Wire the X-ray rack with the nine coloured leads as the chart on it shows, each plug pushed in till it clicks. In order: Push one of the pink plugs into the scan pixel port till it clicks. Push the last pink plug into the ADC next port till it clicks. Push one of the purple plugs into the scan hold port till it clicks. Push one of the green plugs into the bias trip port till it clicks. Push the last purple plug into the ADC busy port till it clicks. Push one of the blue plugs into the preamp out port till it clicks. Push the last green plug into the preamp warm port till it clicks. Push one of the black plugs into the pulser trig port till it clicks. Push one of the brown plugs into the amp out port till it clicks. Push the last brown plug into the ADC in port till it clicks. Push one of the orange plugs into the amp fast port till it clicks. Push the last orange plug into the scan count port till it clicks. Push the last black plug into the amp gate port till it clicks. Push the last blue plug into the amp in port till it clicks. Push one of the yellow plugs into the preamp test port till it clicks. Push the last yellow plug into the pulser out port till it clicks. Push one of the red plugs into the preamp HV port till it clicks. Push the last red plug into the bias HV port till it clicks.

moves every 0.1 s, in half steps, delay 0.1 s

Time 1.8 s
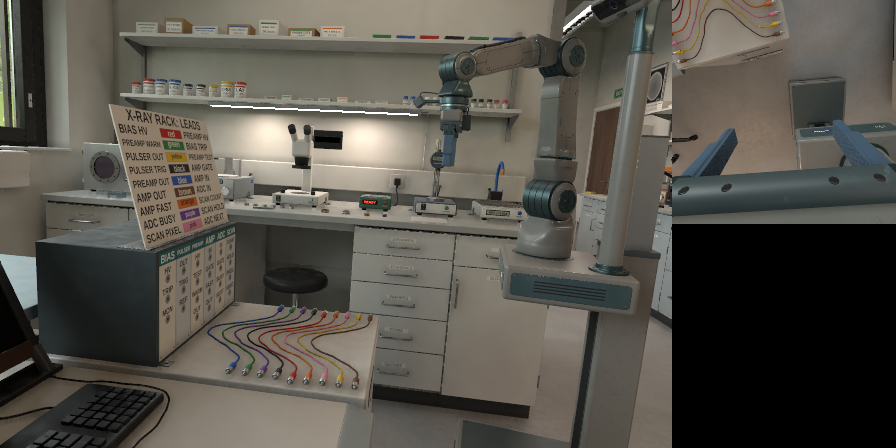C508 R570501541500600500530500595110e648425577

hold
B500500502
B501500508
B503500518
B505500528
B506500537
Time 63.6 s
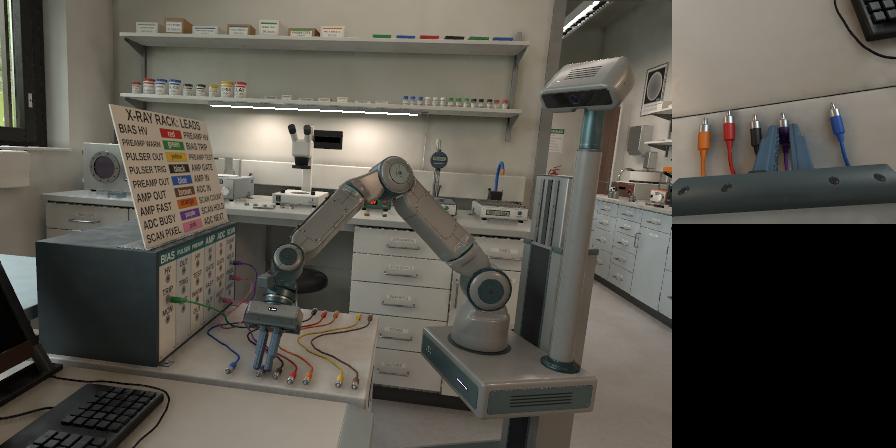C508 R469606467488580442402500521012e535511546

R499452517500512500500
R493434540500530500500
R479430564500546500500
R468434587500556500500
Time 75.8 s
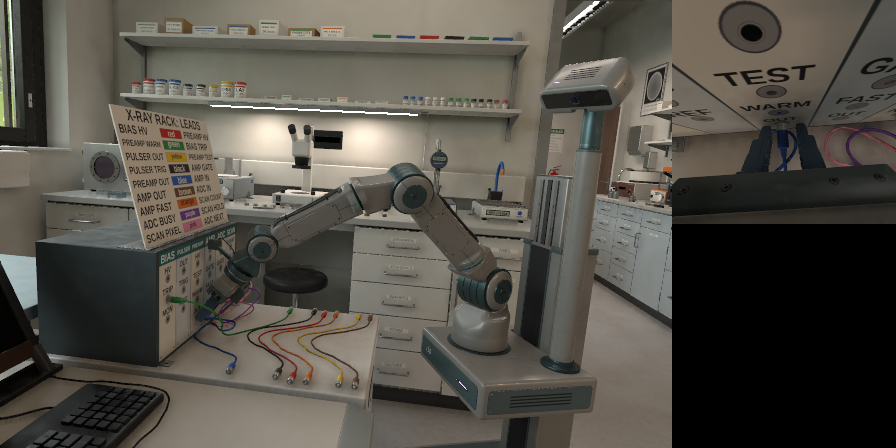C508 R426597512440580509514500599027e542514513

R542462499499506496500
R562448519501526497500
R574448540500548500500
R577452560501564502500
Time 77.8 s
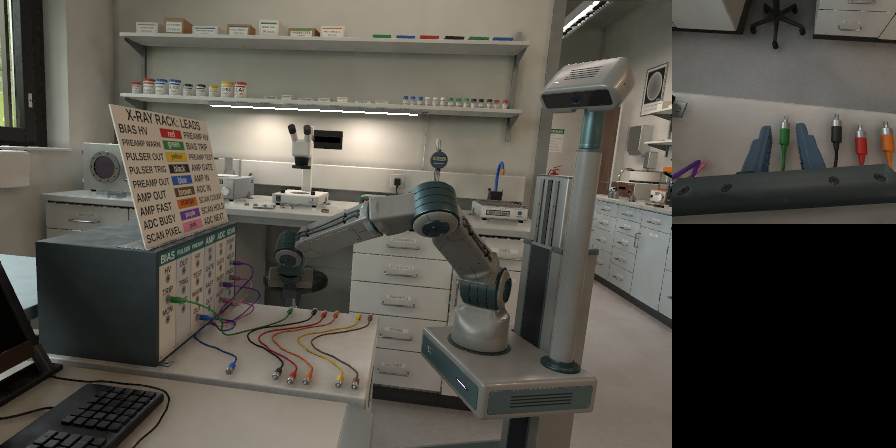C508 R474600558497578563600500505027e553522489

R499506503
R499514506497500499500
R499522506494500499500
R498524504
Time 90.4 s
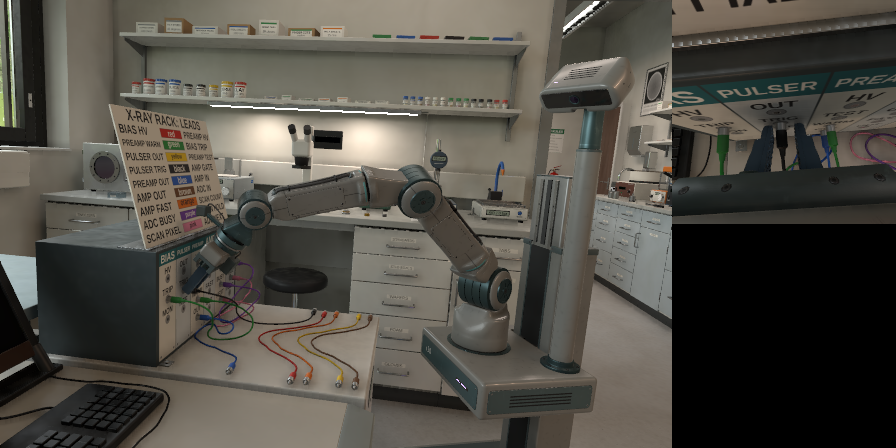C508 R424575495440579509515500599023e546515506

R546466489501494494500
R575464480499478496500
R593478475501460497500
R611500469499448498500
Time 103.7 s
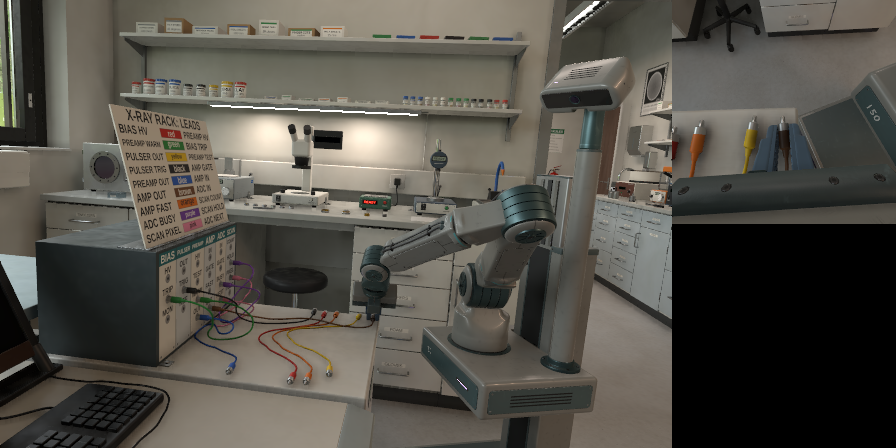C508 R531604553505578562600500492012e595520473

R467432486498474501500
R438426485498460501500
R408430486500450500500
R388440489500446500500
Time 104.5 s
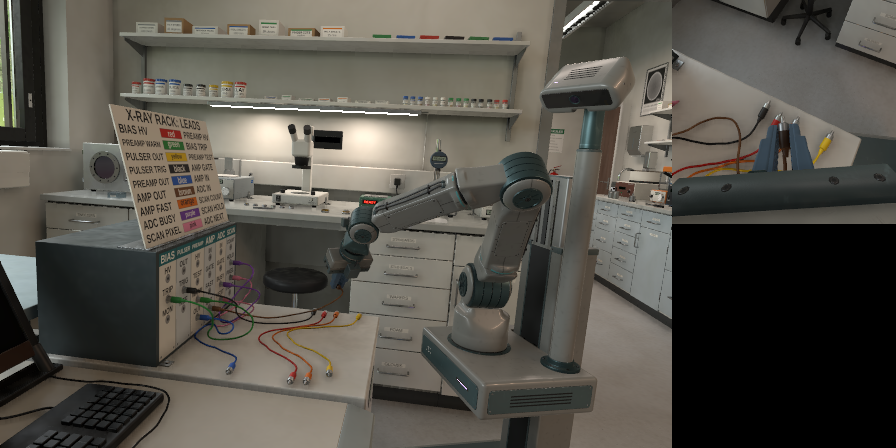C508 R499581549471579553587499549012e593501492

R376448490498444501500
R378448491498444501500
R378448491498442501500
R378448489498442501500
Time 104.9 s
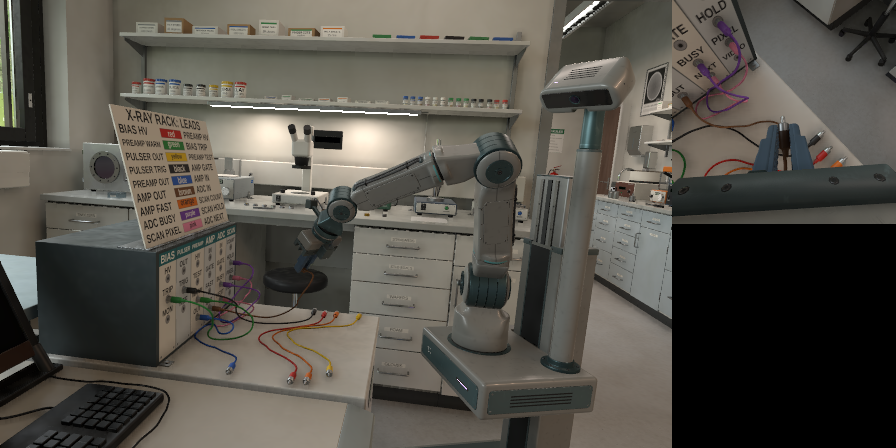C508 R474571547453580538562499578012e582493510

R381448489498444501500
R384452490498446501500e429502567
R389466491498450501500e424514552
R397488493498458501500
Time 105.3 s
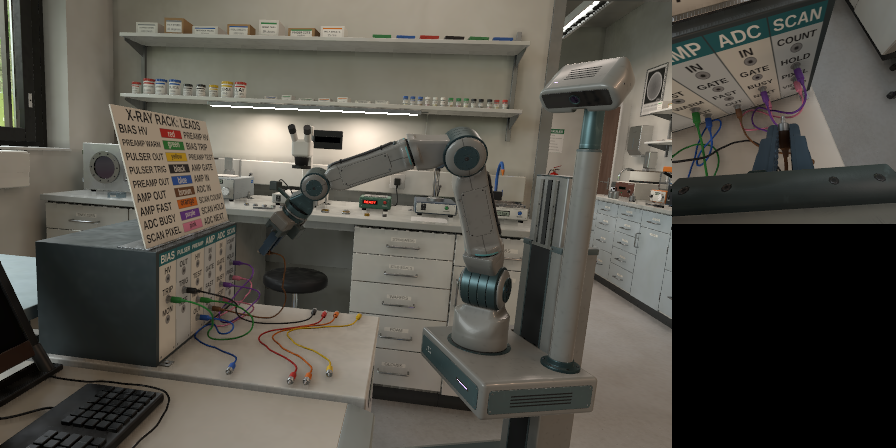C508 R451560546443580518529499596012e567493524

R425516494498474501500
R455536496
R482534498
hold
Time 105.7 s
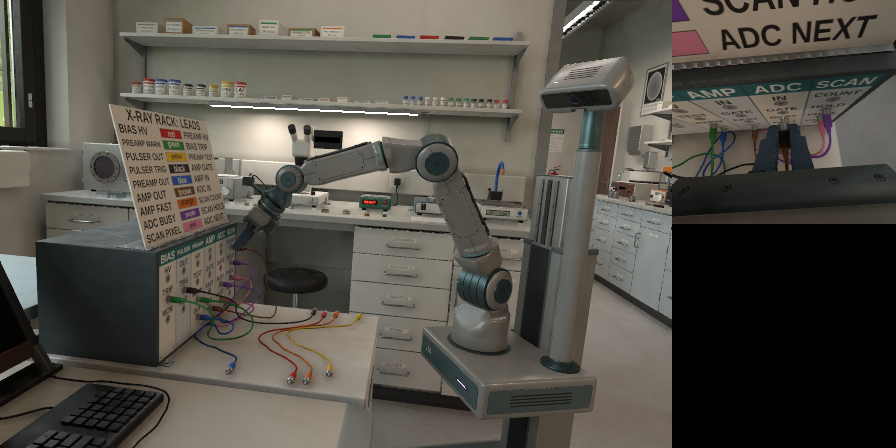C508 R437564545440580508514500599012e557497527

R500504500
hold
hold
hold
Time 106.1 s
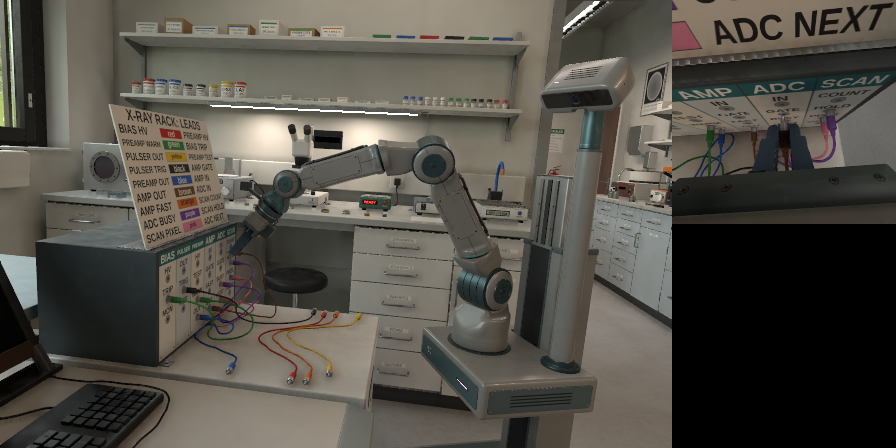C508 R437565545440580508514500599012e557497527

R493500500499502496500
R484500501498504494500
R479500501
R483500504
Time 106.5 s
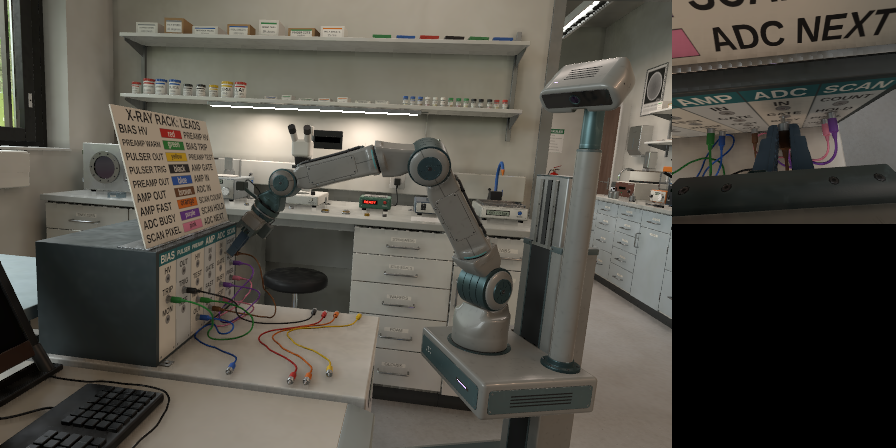C508 R434565545443581509516500599012e554499526

R483498504
R481500503
R478500503
R478500503
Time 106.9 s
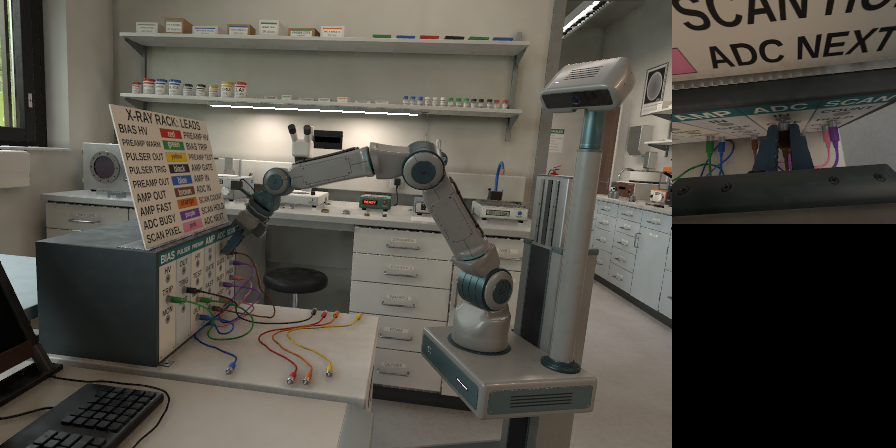C508 R432565546444582509516500599012e551501526

R479500501
R485500503
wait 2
R492500503
R498502501499500503511
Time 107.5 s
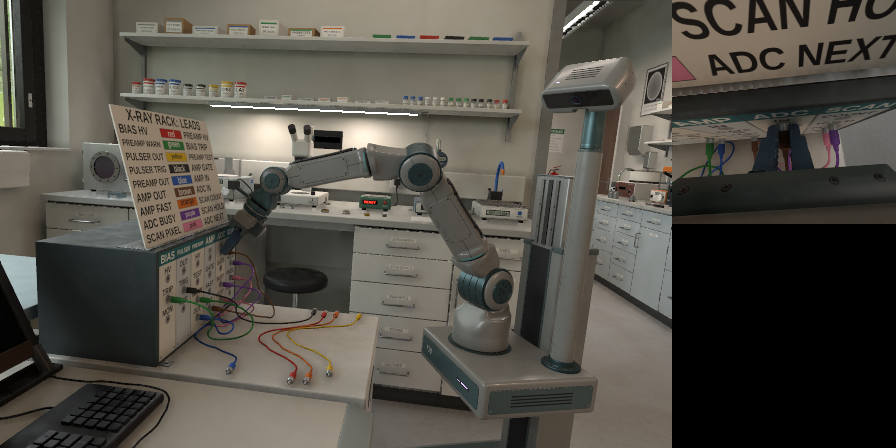C508 R431565546444582509515500599012e550502526

hold
hold
R500500500501500502500
R503496498
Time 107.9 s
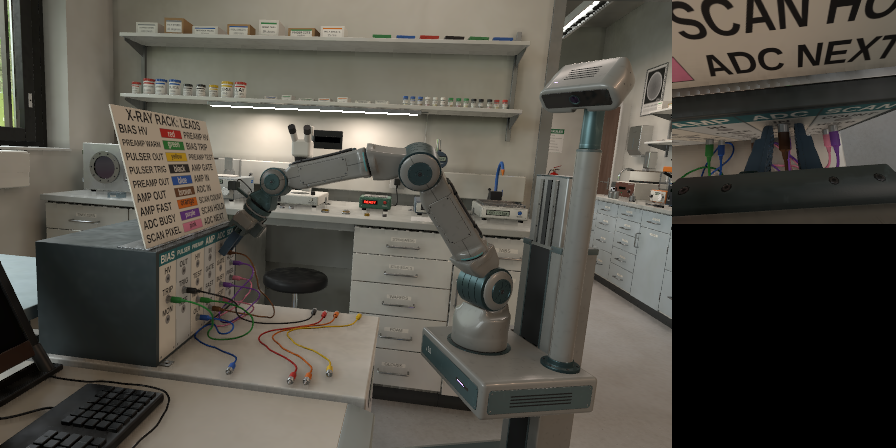C508 R431565546443582509515500599023e550501526

R521482496500500500500
R542466487499496498500
R564466466499480498500
R574484442500464500500
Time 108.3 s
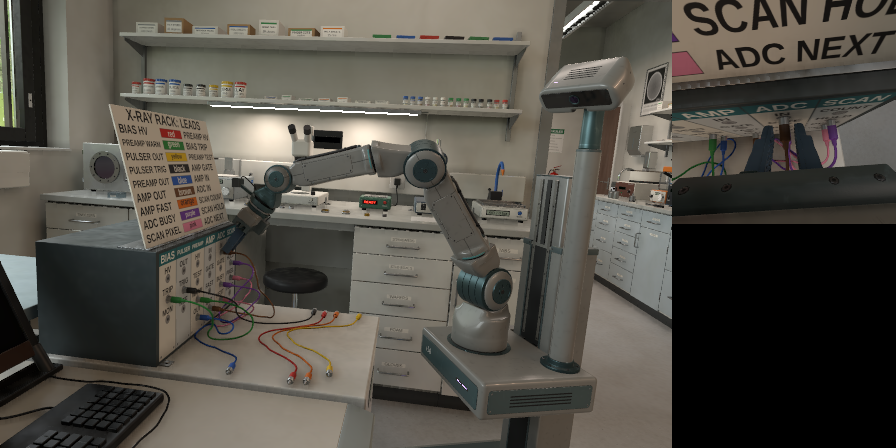C508 R438560543443582506511501599023e558496528

R576508422501452502500
R571526411501448502500
R567540404500446500500
R567542404500448500500
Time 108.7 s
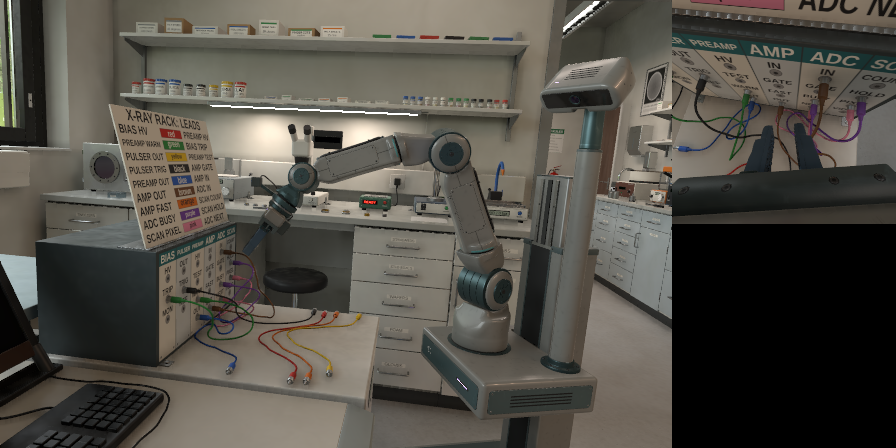C508 R450563528443581489481500598023e569489534

R566540403498448501500
R566540403498448501500
R567540404498446501500
R567542404500446500500
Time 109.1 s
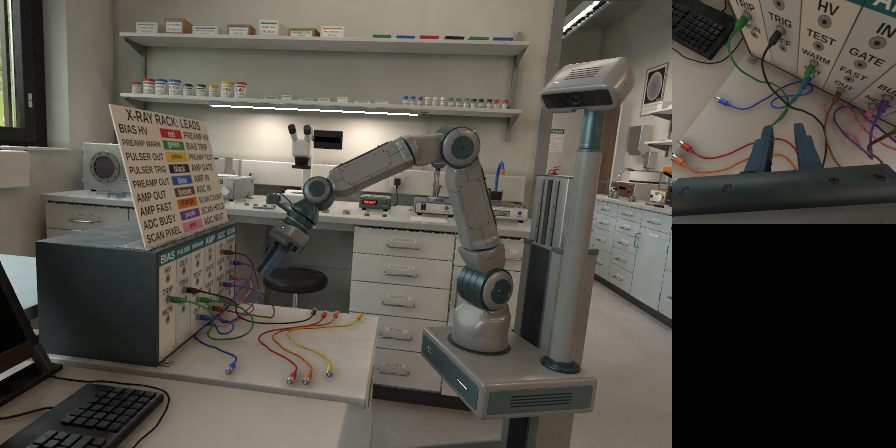C508 R465573506452581467443500582023e573488537

R567540404498446501500
R566542403498446501500e489506490
R565540405498448501500
R566542403498448501500
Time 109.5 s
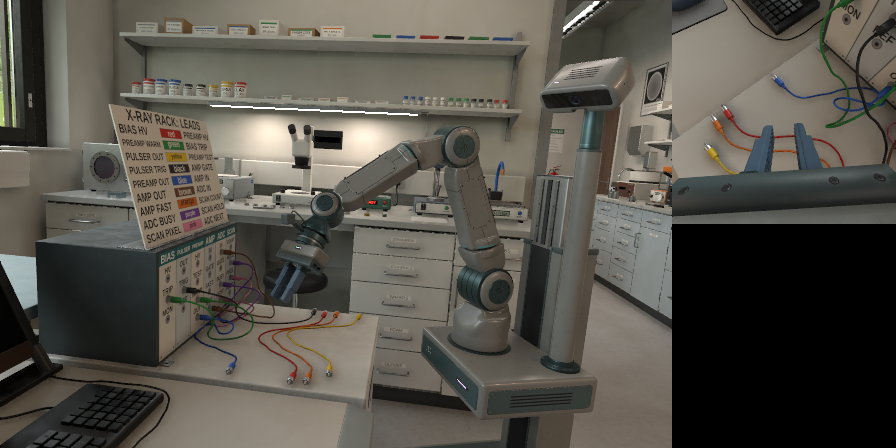C508 R478581486466580451417500556023e571489536

R565544405498448501500
R561546410498448501500
R553554423499452498500
R537558440499460498500
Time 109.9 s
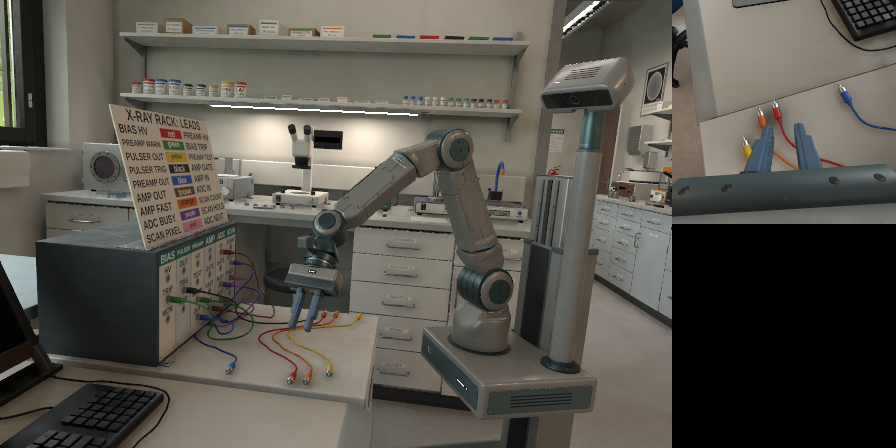C508 R490590468485580442403500524023e564492532

R521558463497476499500
R509550480498490501500
R502530496
hold
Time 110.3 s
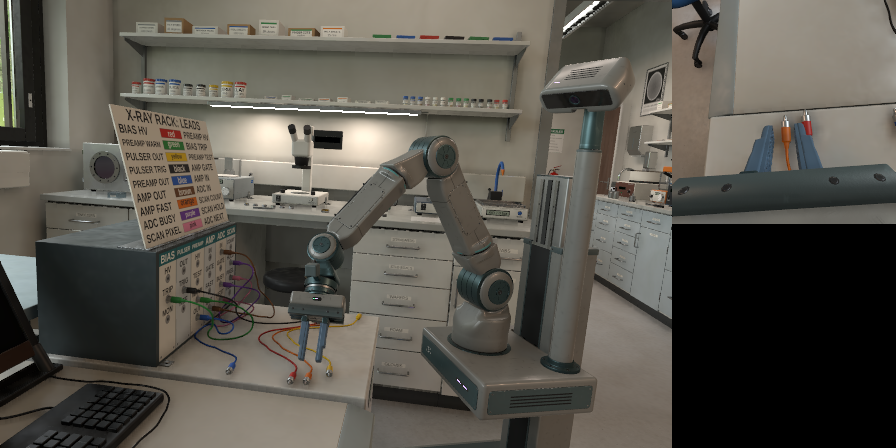C508 R493600463492580440401500513023e557496530

hold
hold
hold
R499510496
R497520492502500499500
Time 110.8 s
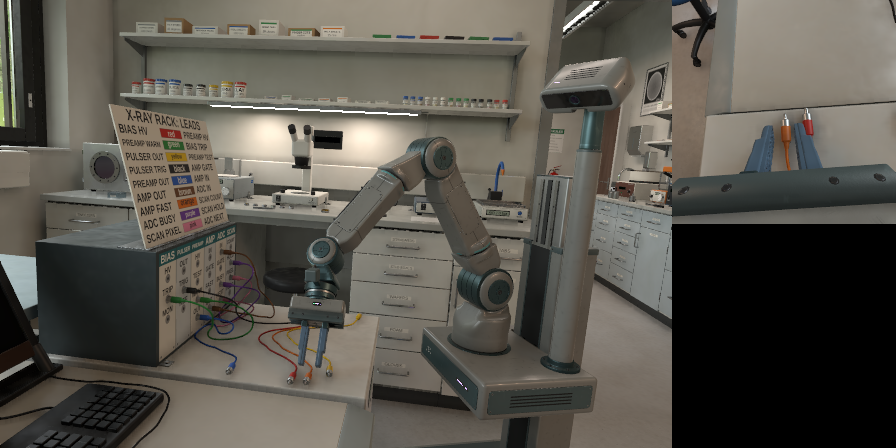C508 R493601463492580440401500514023e557496530

R497528492
R498524497
R500518500
R500510500500500500477
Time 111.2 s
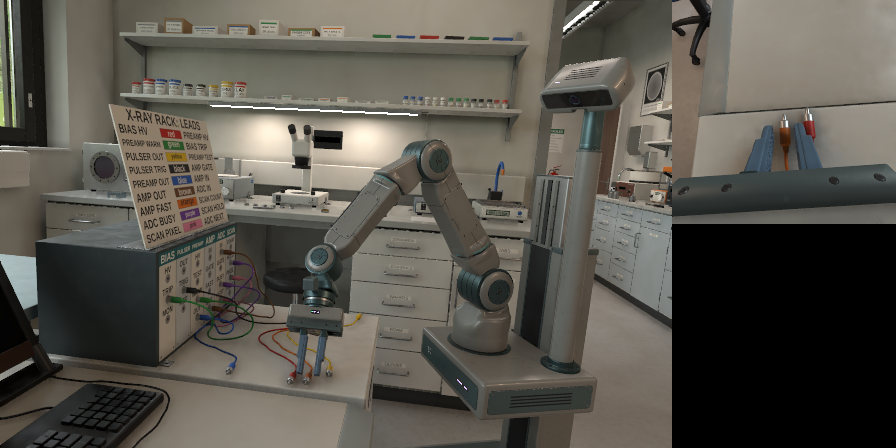C508 R492606462492580441401500514023e553499529

hold
hold
hold
hold
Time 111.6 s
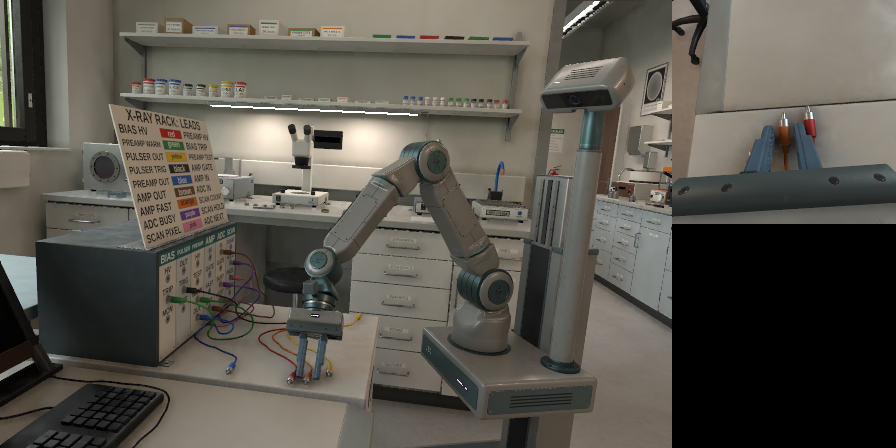C508 R492606462492580441401500514023e553499529

hold
R500496500
R499478506500504500500
R497456514500510500500
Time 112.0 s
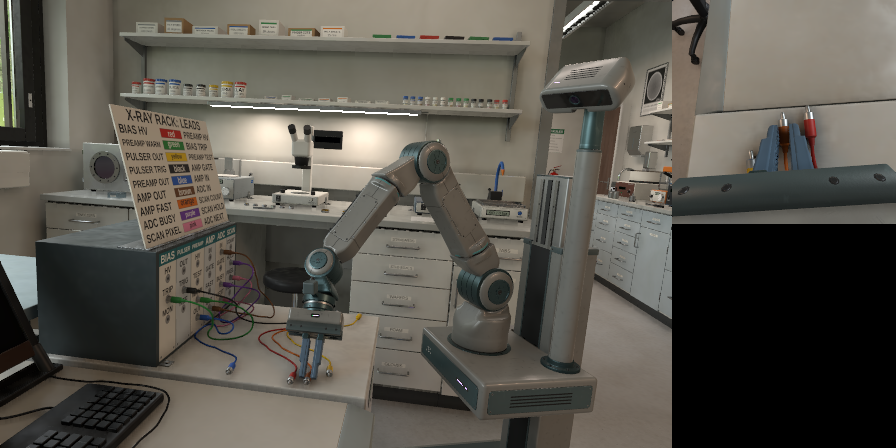C508 R492605462492580441401501514012e554498529

R485438531500526500500
R468434550500540500500
R446438568500552500500
R432448580500556500500
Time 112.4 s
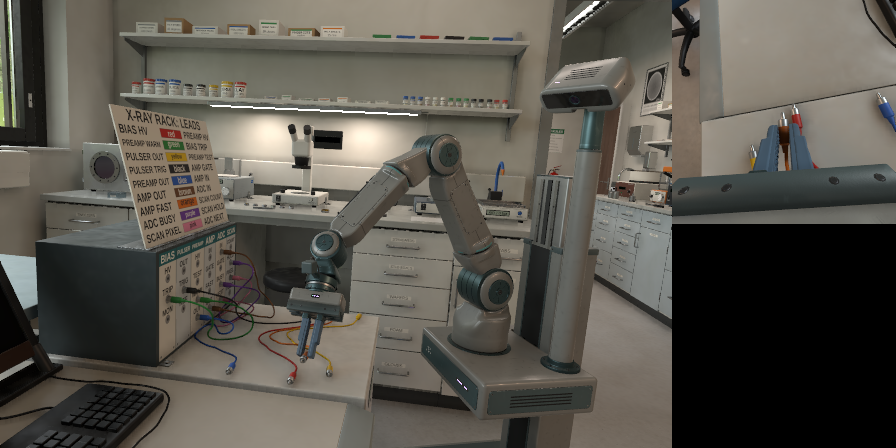C508 R488594469480580443406500533012e564492533

R424456585500560500500
R421460587500560500500
R421460587501560502500e517494489
R421460587501560502500e511498481
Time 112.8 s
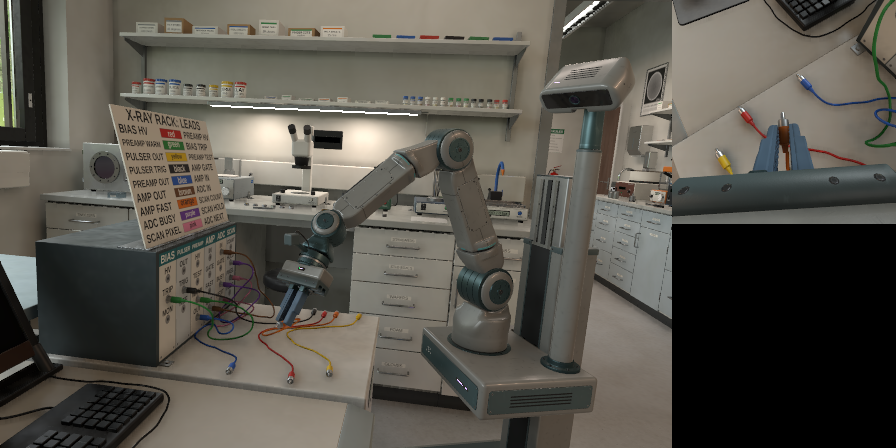C508 R471584489457580458431501572012e569490533

R422460586501560502500e507502474
R422464589500560500500e498508468
R421468587500560500500
R419474588500562500500
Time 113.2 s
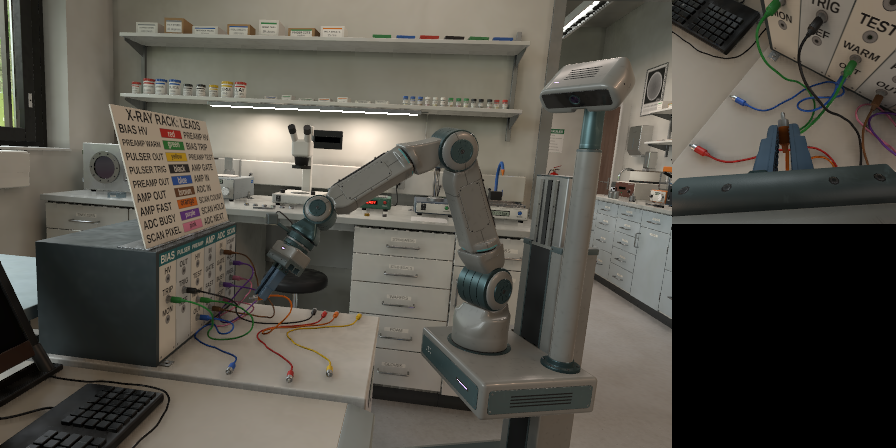C508 R456576507444580479465500594012e568491527

R420490590501562502500
R421508587501560502500
R430532572501550502500
R442550554498538501500
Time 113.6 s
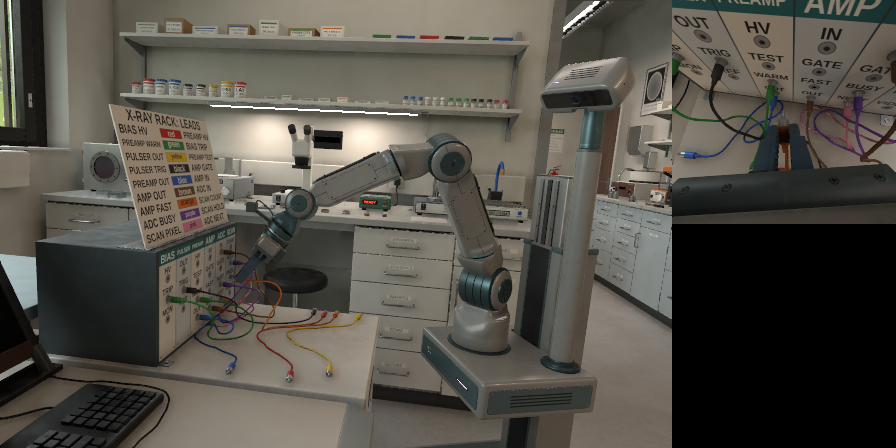C508 R441577524439579503504500600012e559499516

R461556532498522501500
R477548515
R489530502
hold
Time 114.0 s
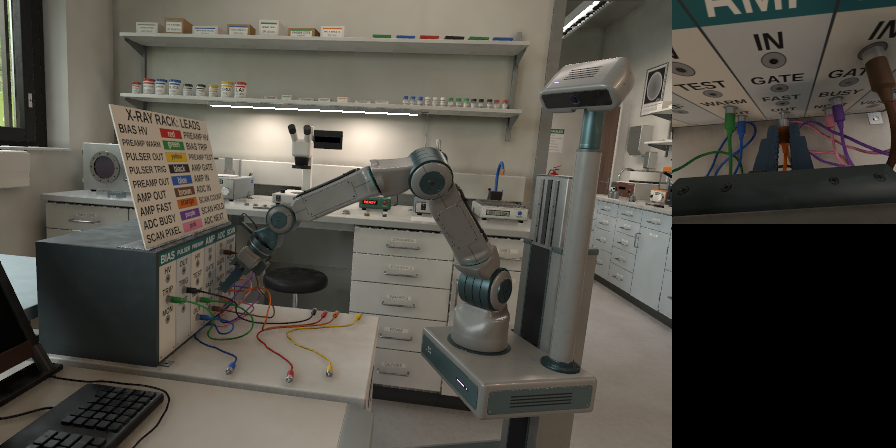C508 R435586528439579509514500599012e552506513

hold
hold
hold
hold
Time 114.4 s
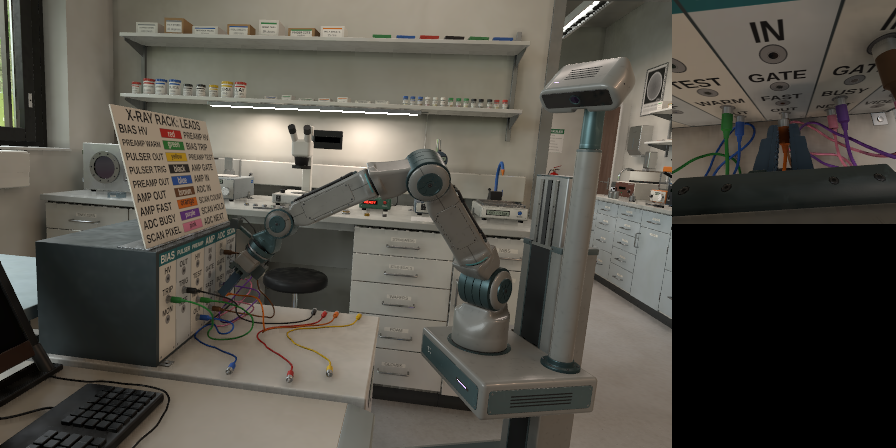C508 R435586528439579508514500599012e552506513

hold
hold
R494498502
R486498504
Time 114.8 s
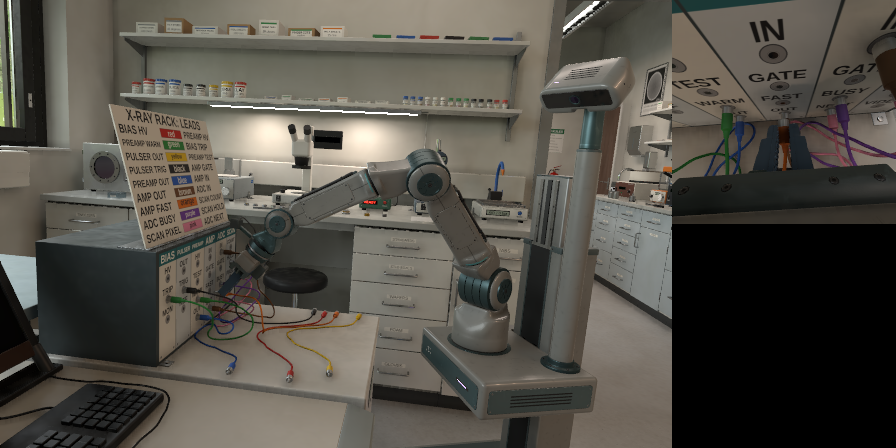C508 R434586528439579508514500599012e551506513

R483498504
R483500504
R482498502
R481500503
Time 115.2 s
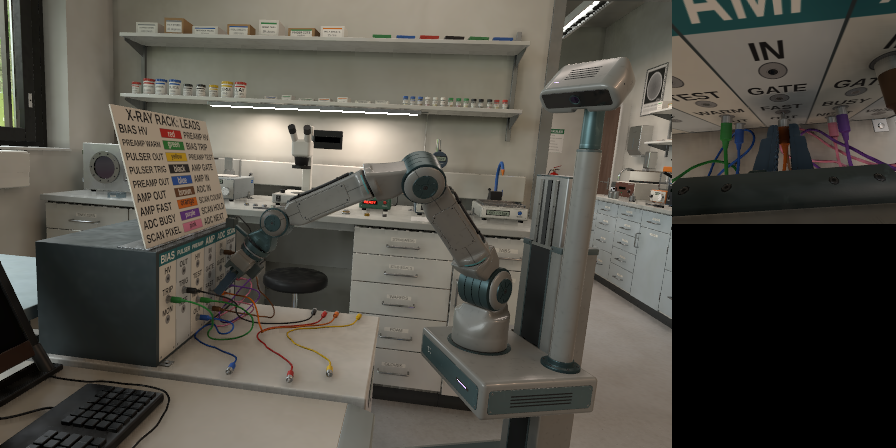C508 R431586529440580508514500599012e549508513

R478500503
R474500505
R477500505
hold
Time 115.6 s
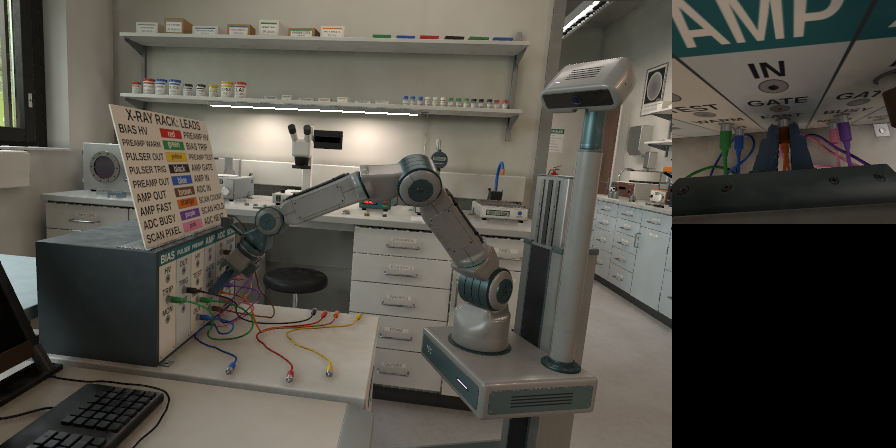C508 R430586529441581508514500599012e547509514

hold
hold
hold
R491500504
R497500502502500506512
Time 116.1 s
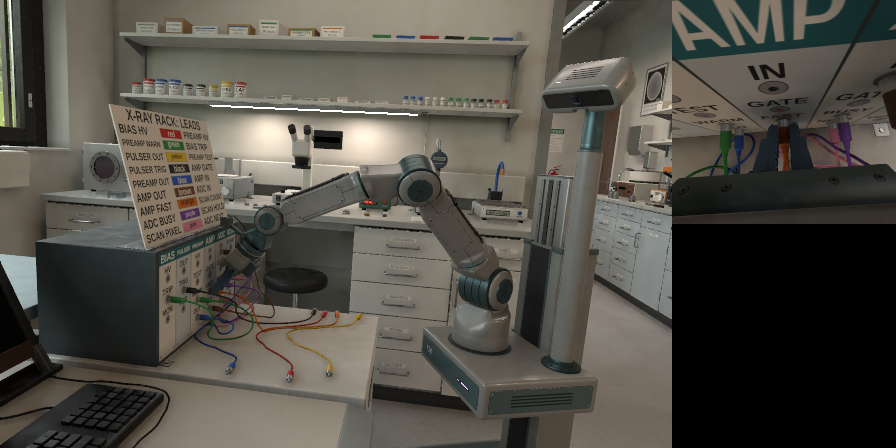C508 R430586529441580508514500599012e547509514

R498502501
R500502500
R502500496
R505496497e505498492
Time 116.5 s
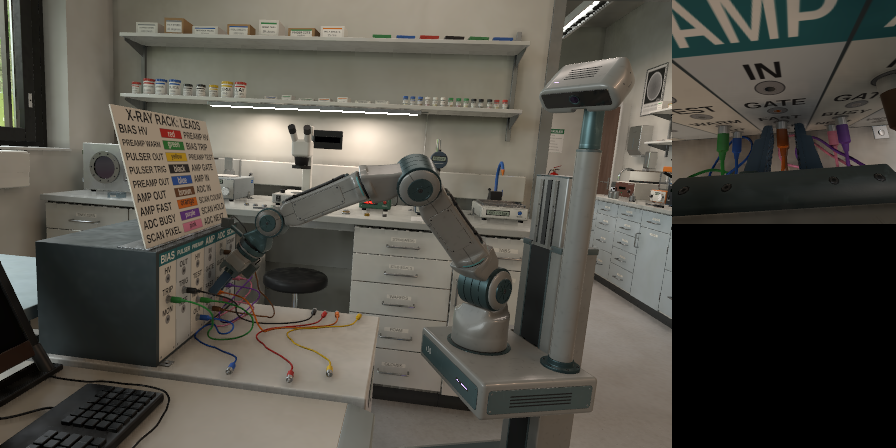C508 R429586529439579509514500599024e547509513

R521480496498502497500e521488491
R543456496498506494500
R560430501499524496500
R572420508501542497500
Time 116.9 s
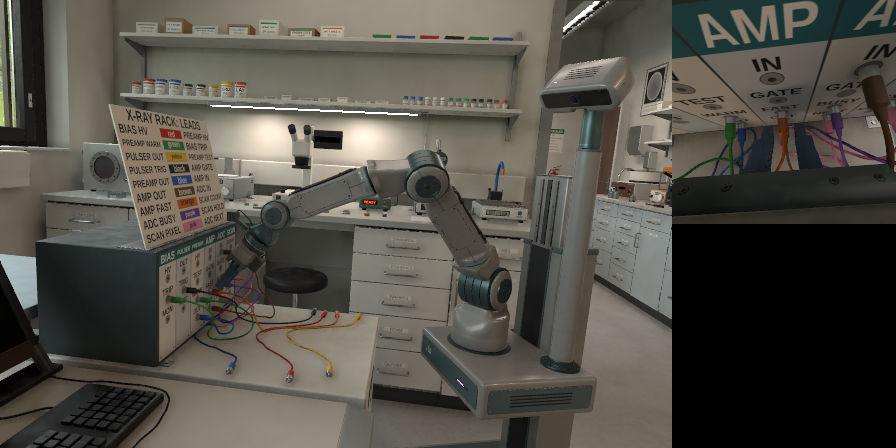C508 R437578529442581512521501598024e555505510

R588438522502554499500
R602466536502560499500e577502428
R613504546502562499500e570516424
R616530546502562499500e561530422
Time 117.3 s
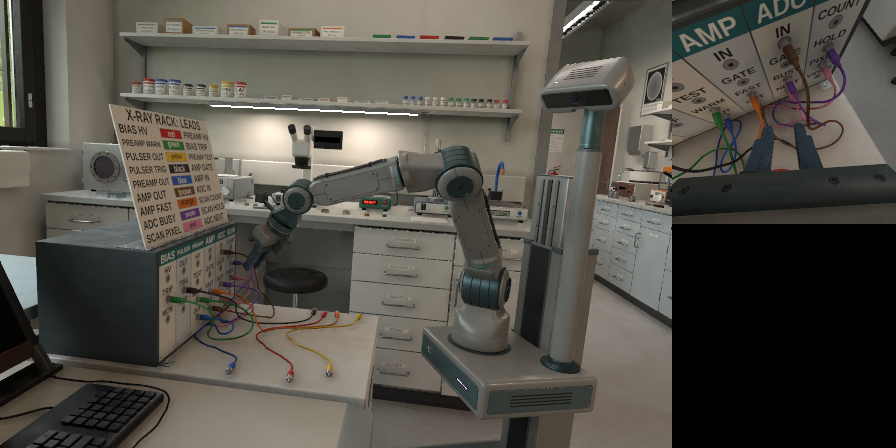C508 R459571535453581535560501580024e570505497

R617544548502560499500
R617546548503562501500
R617546548502562499500
R616548546502562499500
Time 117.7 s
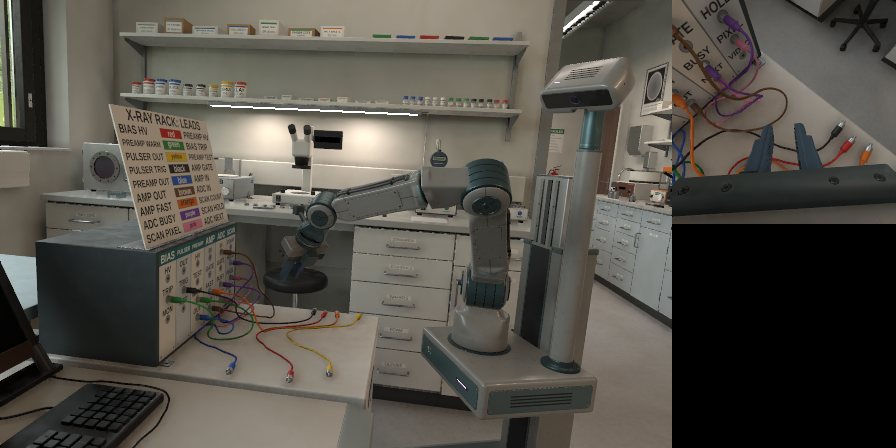C508 R479579543468580550584501554024e579512483

R614548547502562499500
R613552546503560498500
R598558541502556499500
R577564534502548499500
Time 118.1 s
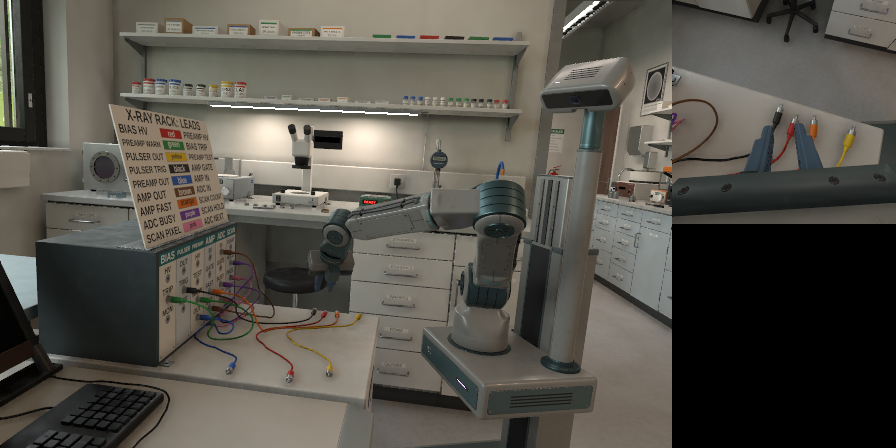C508 R501589551490580559599500516024e582522474

R546564523502532499500e475546476
R520556513e476534485
R506534506499504498500
hold
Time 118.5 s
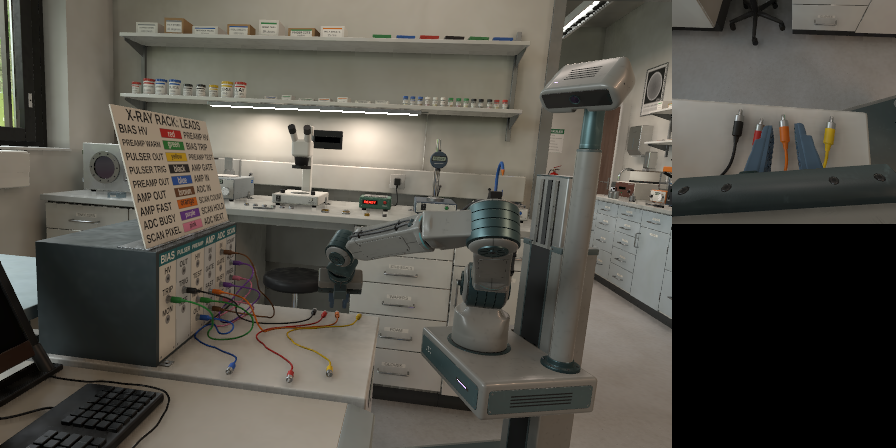C508 R507600554499580560600500502024e578529471

hold
R498500501
hold
R498504504
R497512507503500501500
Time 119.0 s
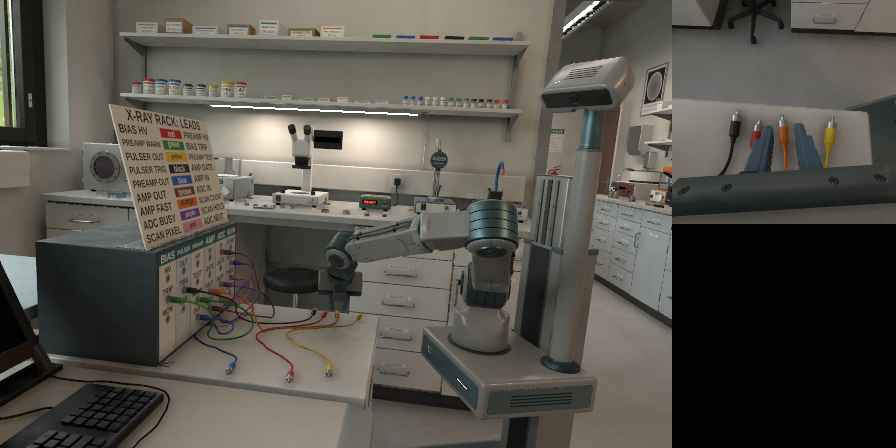C508 R507600555499580560600500502024e577528471

R498520508
R499524506
R499520503
R499512503
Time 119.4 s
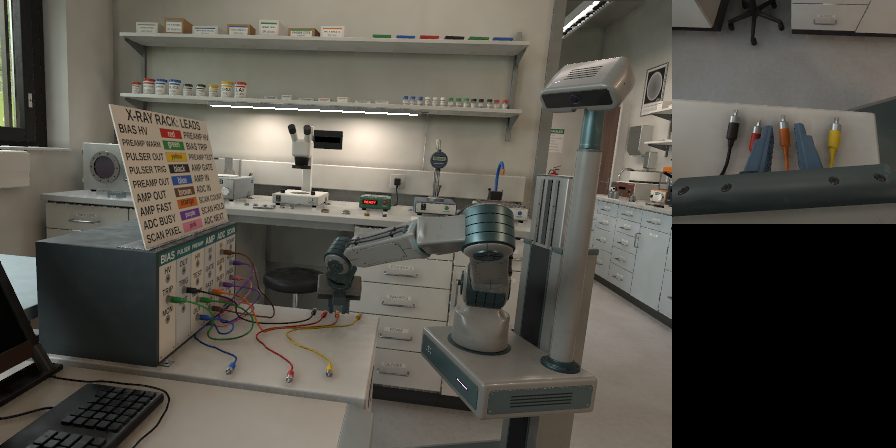C508 R507604556499579561600500502024e575531470

R500506500500500500477
hold
hold
hold
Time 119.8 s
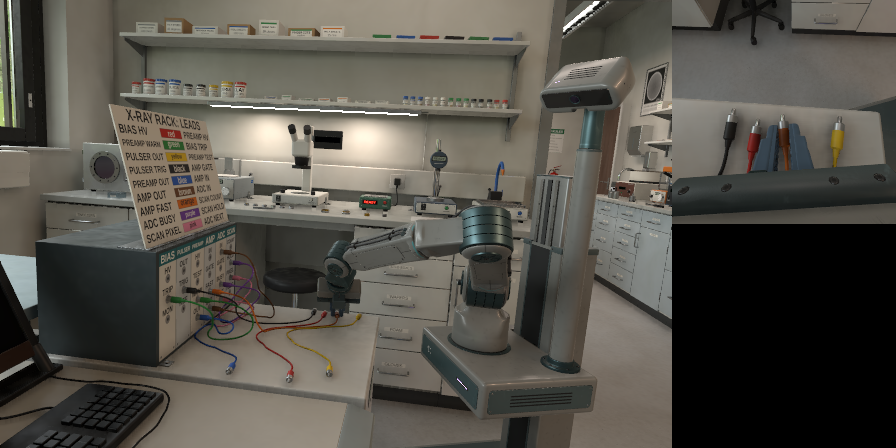C508 R507605556499579561600500502011e575531470

R501490497500498500500
R498468494500494500500
R488444493500482500500
R470430494500466500500
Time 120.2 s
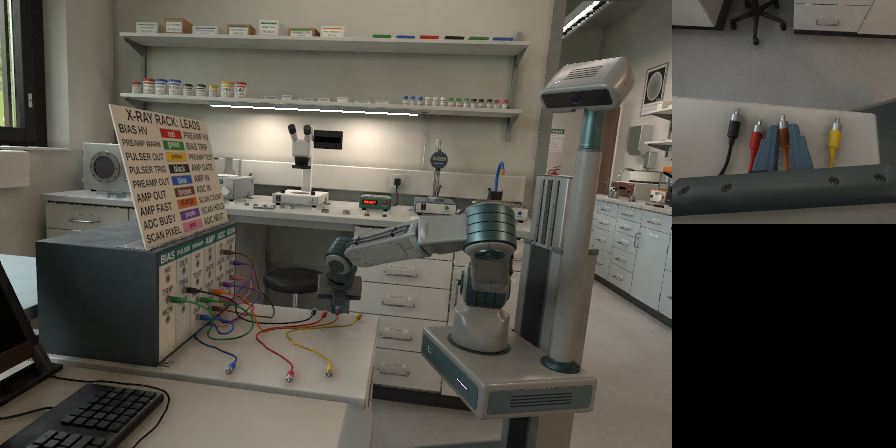C508 R505598555494579561600500510011e578527471

R444426498498452501500
R420428502498444501500
R404432510500440500500
R398436512501436502500
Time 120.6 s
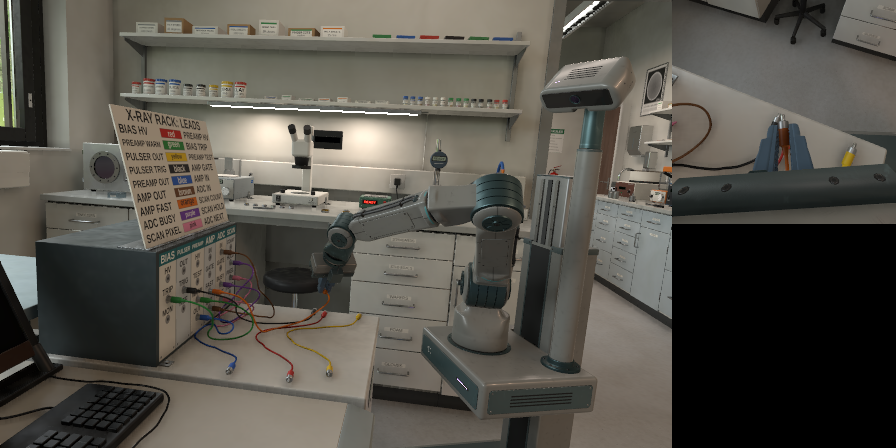C508 R489583556472579554588499547011e580513482

R396438513499436503500
R398438512498436501500
R397438510498438501500
R397438510498436501500
